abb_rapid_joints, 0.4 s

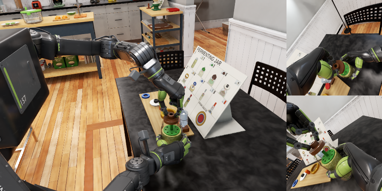R joints 41 34 -78 91 132 16 2, 520 20 90, 17 95 -27, 98 -17 0, 70, tips 15 5 124, 21 90 125, 4 91 125, -13 91 121, -28 87 109. L joints 73 28 -74 101 52 -72 43, 521 20 195, 0 -1 -100, -87 49 -1, 11, tips 15 -28 124, 15 -62 125, 7 -45 63, -10 -43 56, -22 -42 51. Torso joints 394. Base. Camera 390 -559 610, 6 87 -50, 99 -10 -7
T_ROB_R: MoveAbsJ [41.5,34.1,-78.4,91.4,132.3,16.4,1.6], vmax, fine, tool0;
T_ROB_R: g_MoveTo 70.4;
T_ROB_R: Set_thumb [14.9,4.7,124.3];
T_ROB_R: Set_index [20.7,89.8,125.4];
T_ROB_R: Set_middle [3.9,90.5,125.2];
T_ROB_R: Set_ring [-13.0,91.2,121.5];
T_ROB_R: Set_little [-27.6,87.2,109.1];
T_ROB_L: MoveAbsJ [73.1,28.1,-74.3,101.4,52.3,-71.6,42.9], vmax, fine, tool0;
T_ROB_L: g_MoveTo 10.7;
T_ROB_L: Set_thumb [15.2,-27.8,123.8];
T_ROB_L: Set_index [15.3,-62.0,125.1];
T_ROB_L: Set_middle [6.9,-45.1,63.0];
T_ROB_L: Set_ring [-9.9,-42.6,56.0];
T_ROB_L: Set_little [-22.0,-41.9,50.7];
Set_torso [394.3];
Set_base [0.0,0.0,0.0];

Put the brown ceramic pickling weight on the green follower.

T_ROB_R: MoveAbsJ [41.5,34.2,-78.4,91.5,132.4,16.5,1.7], vmax, fine, tool0;
T_ROB_R: g_MoveTo 55.4;
T_ROB_R: Set_thumb [13.9,17.8,124.3];
T_ROB_R: Set_index [20.1,84.8,125.8];
T_ROB_R: Set_middle [4.0,85.4,125.0];
T_ROB_R: Set_ring [-12.0,88.2,121.5];
T_ROB_R: Set_little [-27.5,88.1,109.1];
T_ROB_L: MoveAbsJ [72.1,28.1,-74.7,101.1,51.2,-70.6,42.8], vmax, fine, tool0;
T_ROB_L: g_MoveTo 0.0;
T_ROB_L: Set_thumb [16.2,-39.4,120.9];
T_ROB_L: Set_index [17.6,-51.2,121.8];
T_ROB_L: Set_middle [6.9,-45.1,63.1];
T_ROB_L: Set_ring [-10.0,-42.8,55.9];
T_ROB_L: Set_little [-21.6,-42.0,50.6];
Set_base [0.0,0.2,0.0];
